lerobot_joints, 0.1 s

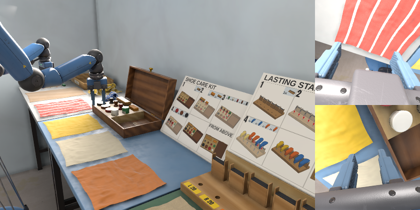R joints -7 24 82 0 -106 127, 573 -155 137, 1 -1 -100, 86 -50 1, 40. L joints 16 19 95 0 -114 -16, 518 340 167, 0 0 -100, 0 -100 0, 94. Torso joints 722. Base. Camera -93 -1310 548, 64 70 -31, 73 -68 0
{"right_j1.pos": -7.1, "right_j2.pos": 23.7, "right_j3.pos": 82.2, "right_j4.pos": -0.4, "right_j5.pos": -105.6, "right_j6.pos": 127.3, "right_grip.pos": 42, "left_j1.pos": 15.7, "left_j2.pos": 18.6, "left_j3.pos": 95.5, "left_j4.pos": 0.0, "left_j5.pos": -114.1, "left_j6.pos": -15.7, "left_grip.pos": 100, "t1.pos": 722.3, "forward.pos": 0.0, "left.pos": 0.0, "turn_left.pos": 0.0}

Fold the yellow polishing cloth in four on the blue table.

{"right_j1.pos": -6.9, "right_j2.pos": 23.8, "right_j3.pos": 82.0, "right_j4.pos": -0.3, "right_j5.pos": -105.5, "right_j6.pos": 127.1, "right_grip.pos": 42, "left_j1.pos": 15.5, "left_j2.pos": 18.6, "left_j3.pos": 95.5, "left_j4.pos": -0.1, "left_j5.pos": -114.1, "left_j6.pos": -15.6, "left_grip.pos": 100, "t1.pos": 722.3, "forward.pos": -4.1, "left.pos": 28.9, "turn_left.pos": -4.9}
